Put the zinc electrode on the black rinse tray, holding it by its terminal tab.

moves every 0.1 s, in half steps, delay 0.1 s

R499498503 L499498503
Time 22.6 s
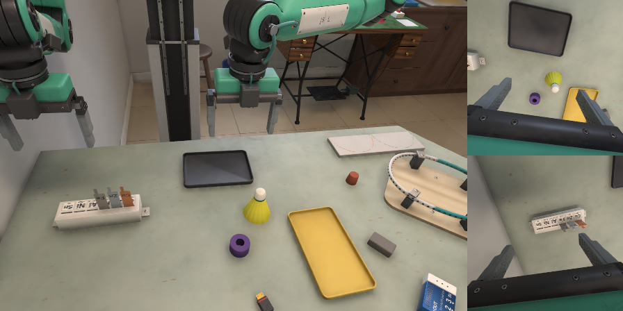C542 R423591350499600501599501515110e391569431 L508593369499600500599501515110e580538429

B499505500
B496516500
B492531500
B488543499
B486551499
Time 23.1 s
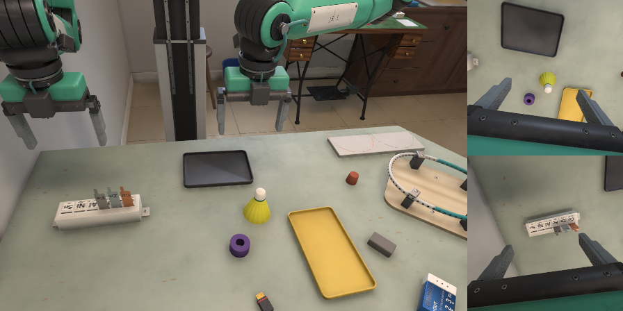C542 R431592353500600501599500515110e397569434 L515593372500600500599500515110e586538431

B485554500
B486551500
B489543500
B492531500
B496515500
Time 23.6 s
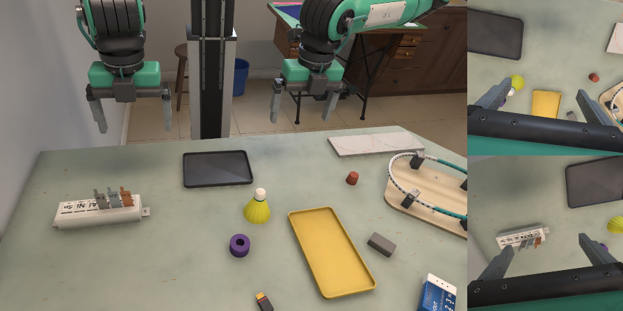C542 R458591365499600501599501515110e422569445 L542593383499600500599501515110e611538442

hold
hold
hold
hold
hold
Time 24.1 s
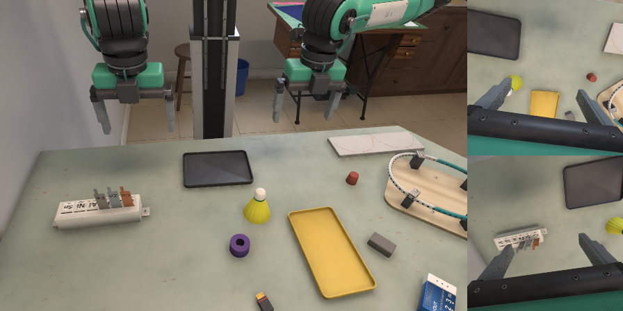C542 R458592365500600501599500514110e426569447 L542593383499600500599500515110e615538444

hold
hold
hold
hold
R490502496495500498460
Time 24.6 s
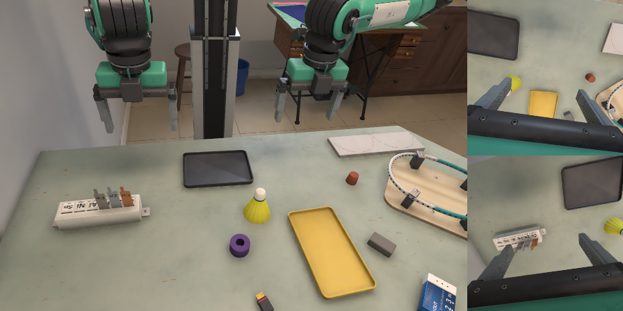C542 R459591365499600501599501515110e426569447 L543593384499600500599501515110e615538444

R479506492486500497460
R470512487477498497460
R465514484468498496460
R463518485463498494460
R464520487463498494473
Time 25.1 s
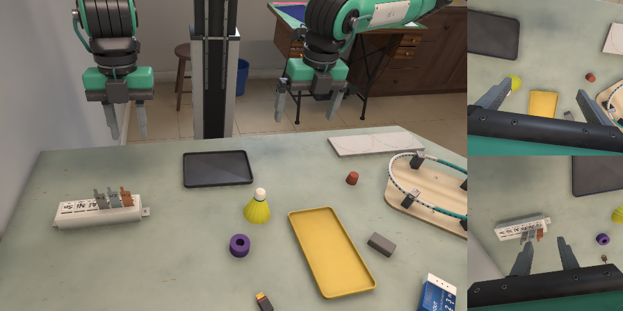C542 R452594361502598482599500516030e420570453 L543593384499600500599501515110e615538444

R465524484463498494500
R470526485460498493500
R471528484460498493500
R474530485463500494500
R480530484465500495500
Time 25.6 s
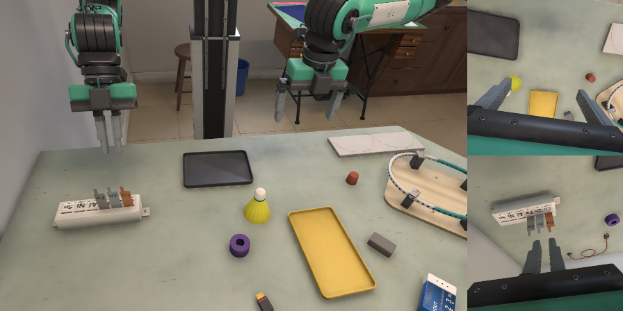C542 R444602357509586449598500518014e410570471 L543593384499600500599501515110e615538444

R487528486470498495500
R493522490481498497500
R497516493490500498500
hold
hold
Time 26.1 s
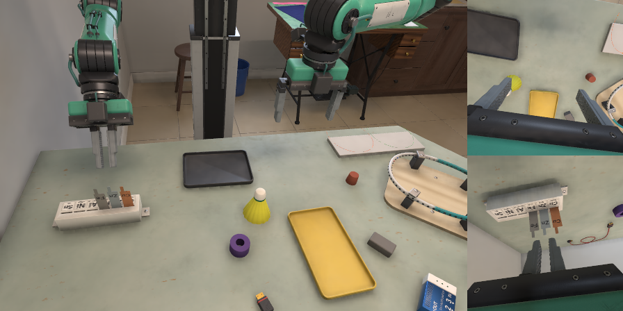C542 R441608353512574434598500518014e408569480 L543593384499600500599501515110e615538444

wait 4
R501498502
hold
hold
hold
R501510497
R501524491
R502532484
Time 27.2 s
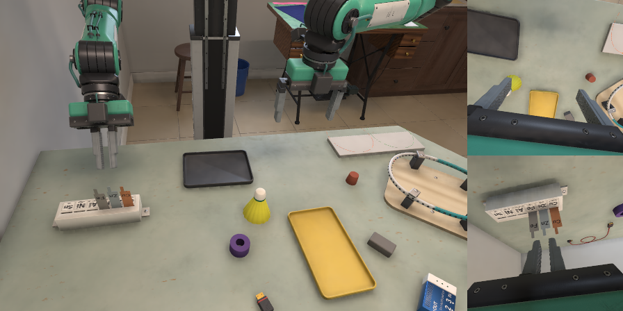C542 R441609353512574434598500518014e408569479 L543593384499600500599501515110e615538444

R503534481498498501500
R503530486
R501520491
R500510496
R500504500
